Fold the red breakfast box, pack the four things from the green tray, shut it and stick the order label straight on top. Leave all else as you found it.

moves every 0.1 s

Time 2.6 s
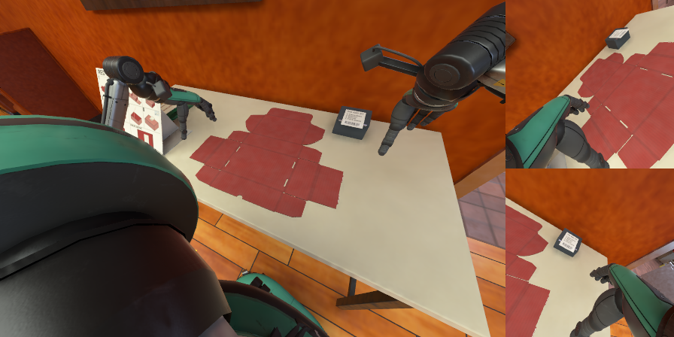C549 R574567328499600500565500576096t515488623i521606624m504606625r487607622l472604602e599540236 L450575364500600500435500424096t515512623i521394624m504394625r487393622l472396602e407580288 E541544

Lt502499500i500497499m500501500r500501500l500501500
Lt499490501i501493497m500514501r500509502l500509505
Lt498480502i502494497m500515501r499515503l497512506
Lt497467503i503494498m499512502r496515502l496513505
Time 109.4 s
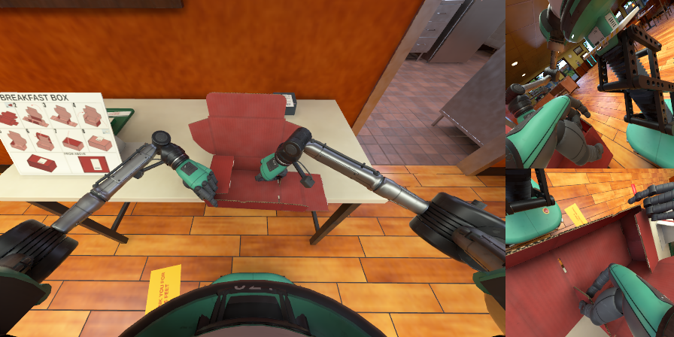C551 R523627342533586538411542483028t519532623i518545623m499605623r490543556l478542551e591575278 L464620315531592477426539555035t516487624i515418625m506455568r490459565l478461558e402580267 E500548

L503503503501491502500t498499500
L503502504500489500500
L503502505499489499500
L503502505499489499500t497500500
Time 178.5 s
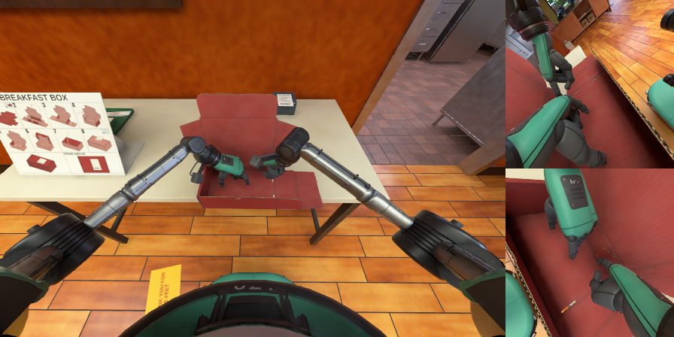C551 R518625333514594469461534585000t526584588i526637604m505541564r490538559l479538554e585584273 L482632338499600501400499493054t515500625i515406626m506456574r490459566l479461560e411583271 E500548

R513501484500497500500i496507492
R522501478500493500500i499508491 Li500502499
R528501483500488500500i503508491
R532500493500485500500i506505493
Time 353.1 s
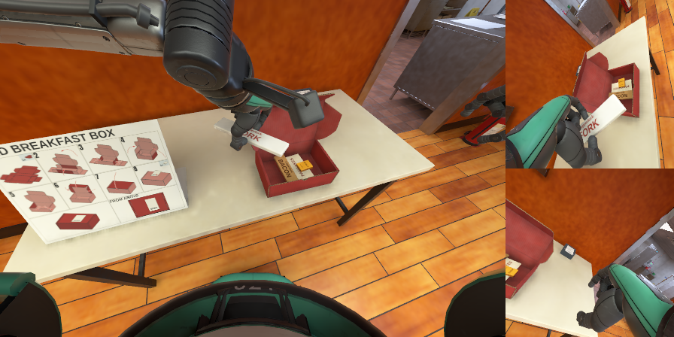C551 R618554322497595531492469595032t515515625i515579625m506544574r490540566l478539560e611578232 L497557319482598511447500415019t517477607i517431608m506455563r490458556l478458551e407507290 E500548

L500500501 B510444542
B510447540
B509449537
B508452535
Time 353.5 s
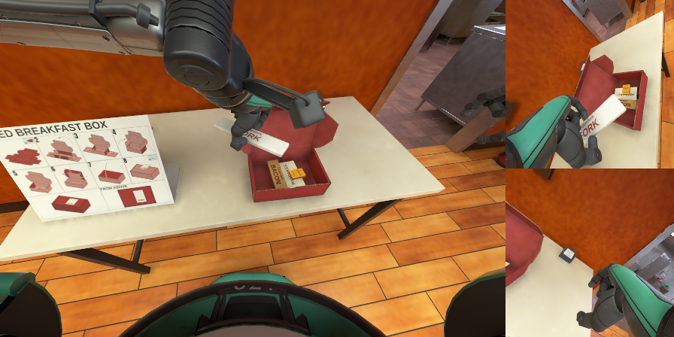C552 R618554322497595531492469595032t515515625i515579625m506544574r490540566l478539560e611578232 L497557319482598510447499415019t517477607i517431608m506455563r490458556l478458551e407506290 E500548

B508457532
B507462529
B505467525
B504472521
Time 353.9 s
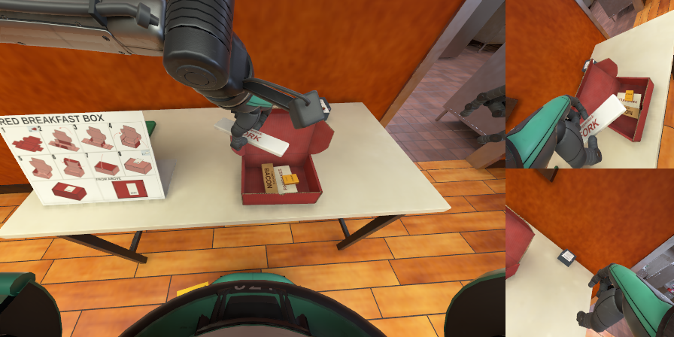C552 R618554322497595531492469595032t515515625i515579625m506544574r490540566l478539560e610578231 L497557319482598510447499415019t517477607i517431608m506455563r490458556l478458551e407506290 E500548

B504478517
B503484512
B501490507
hold
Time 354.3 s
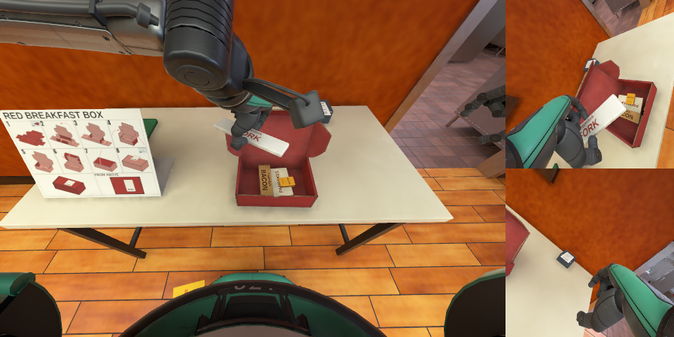C552 R618554322497595531492469595032t515515625i515579625m506544574r490540566l478539560e610578231 L497557319482598510447499415019t517477607i517431608m506455563r490458556l478458551e407506290 E500548

hold
hold
hold
hold
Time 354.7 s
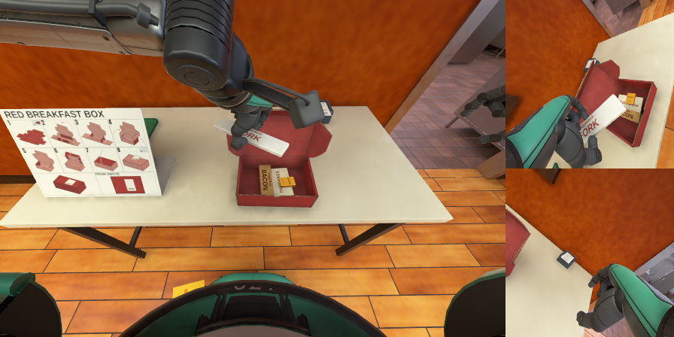C552 R618554322498595531492469595032t515515625i515579625m506544574r490540566l478539560e611578232 L498557319482598511447499415019t517477607i517431608m506455563r490458556l478458551e408506290 E500548

hold
hold
hold
L507518503500496500500
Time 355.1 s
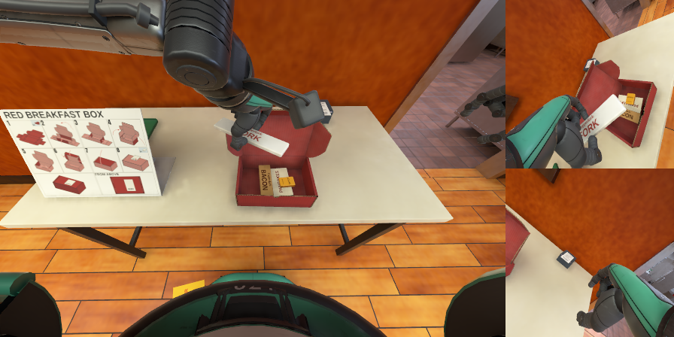C552 R618554322497595531492469595032t515515625i515579625m506544574r490540566l478539560e611578232 L497557319482598510447499415019t517477607i517431608m506455563r490458556l478458551e407507290 E500548

L516537507500492500500
L522547510500491500500
L522547510501491500500t500495498i501506498e533517520
L520547509501490500500t500494498i501507497e535517518
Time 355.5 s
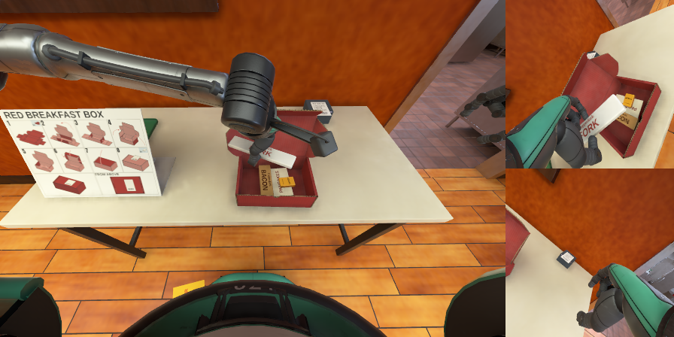C552 R618555322497595531492469595032t515515625i515579625m506544574r490540566l478539560e611578231 L505574322481598508457499410019t517477607i517431608m506455563r490458556l478458551e419513298 E500548

L519547508501490499500t500493498i501508497e533519515
L520546509501490499500t500492497i501509496
L521545511501491499500t501491497i502510496
L520543517500494500500
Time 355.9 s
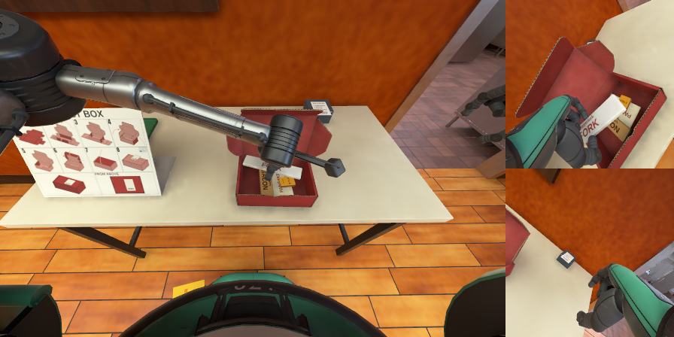C552 R618554322498595531492469595032t515515625i515579625m506544574r490540566l478539560e611578232 L513593326480598506470500405019t517477607i517431607m506455563r490458556l478458551e433521303 E500548

L520539524500497500500
L519537529e525521503
L518534528501500499500e524519501
L511522518
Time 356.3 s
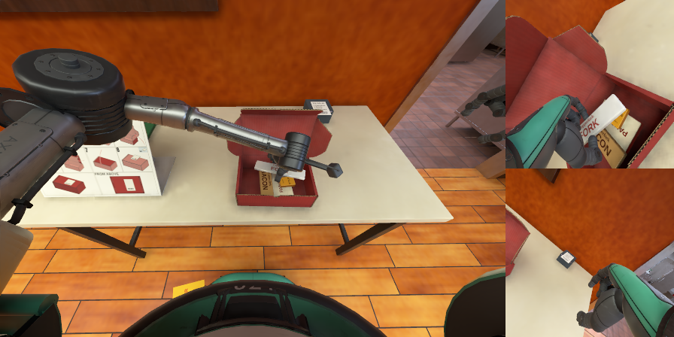C552 R618554322497595531492469595032t515515625i515579625m506544574r490540566l478539560e611578232 L521609337479598505473499404019t518477607i517431607m506455563r490458556l478458551e444531305 E500548

L504508507
hold
Lt500494498i501507498
Lt499497499i500505499
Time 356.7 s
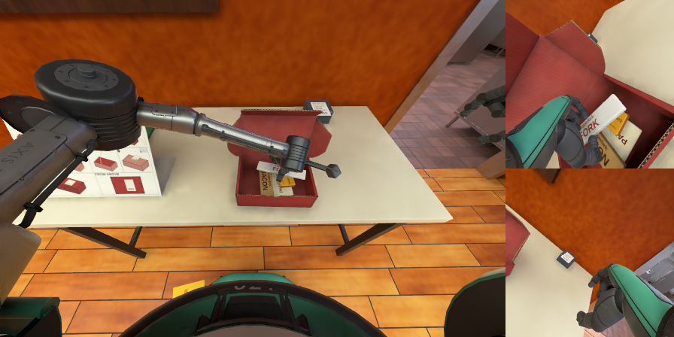C552 R618554322497595531492469595032t515515625i515579625m506544574r490540566l478539560e611578232 L522611339480598506473500404019t518477607i518431607m506455563r490458556l478458551e445533305 E500548

L500500501
L498510502
L494528504t500497499i501505498
L492535505
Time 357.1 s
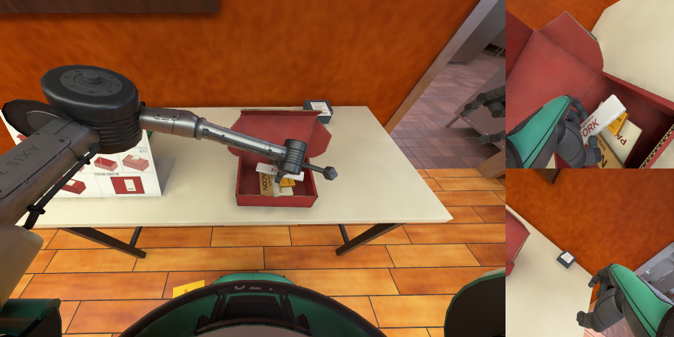C552 R618554322497595531492469595032t515515625i515579625m506544574r490540566l478539560e611578232 L521616340480598506473500404019t517477607i517430608m506455563r490458556l478458551e445536305 E500548

L495525503
L498514501t500495498i501506497
L500510499t500497498i500505498e503503500
L500508500
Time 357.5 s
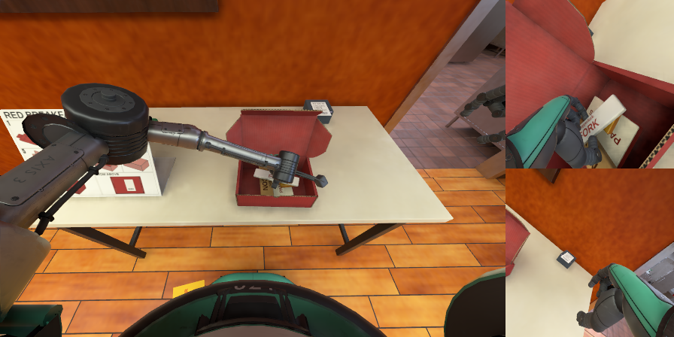C552 R618554322497595531492469595032t515515625i515579625m506544574r490540566l478539560e611578232 L520625340480598505472500404019t517477607i517431607m506455563r490458556l478458551e446540304 E500548

Lt500497499
hold
hold
L500501500t500498499i501504499
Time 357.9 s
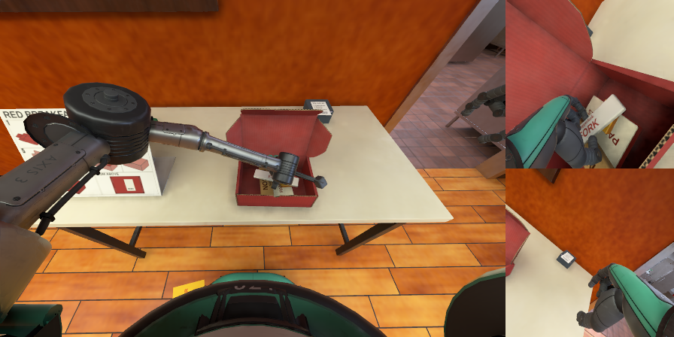C552 R618554322497595531492469595032t515515625i515579625m506544574r490540566l478539560e611578232 L520625340480598506473500404019t517477607i517431607m506455563r490458556l478458551e446540304 E500548

L500503501t500499500i500501500
Lt500501500i500499500
Lt500502500i500499500
L499494500t500502500i500498500
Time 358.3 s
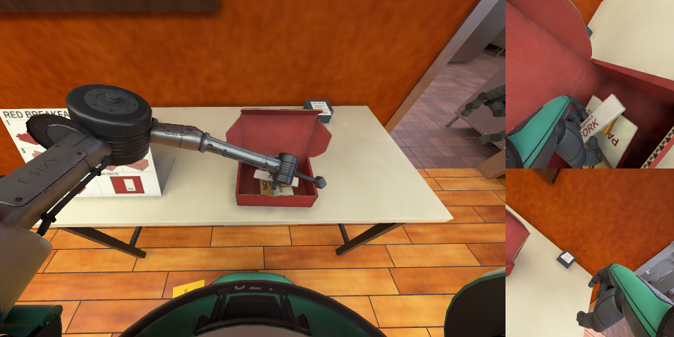C552 R618554322497595531492469595032t515515625i515579625m506544574r490540566l478539560e611578232 L520626341480598506473500404021t517478607i517429608m506455563r490458556l478458551e447540304 E500548

L499486500t500503500i500498500
L500478500t498505500i499494500m500500502r500501501l500501501
L500473500t499507501i499493501m500501506r500503503
L499467500t499505501m500502507r500502506l500501504e494480501
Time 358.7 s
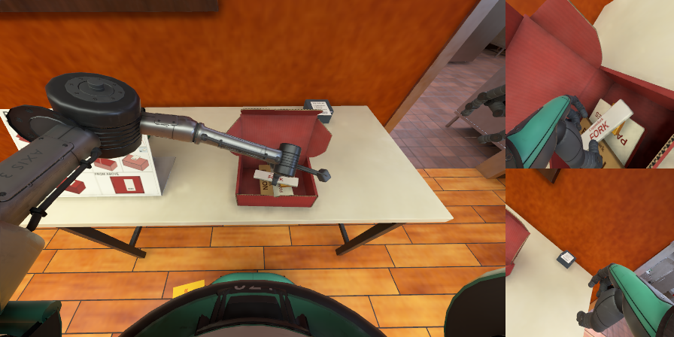C552 R618554322497595531492469595032t515515625i515579625m506544574r490540566l478539560e611578232 L520617341480598506473500404030t516484607i516423608m506456566r490460558l478459552e444537305 E500548

L499465501m500501507l500501504e495478501
L500476500m500500506l501501506
Lr500500502
L500499500r500500502l501501504
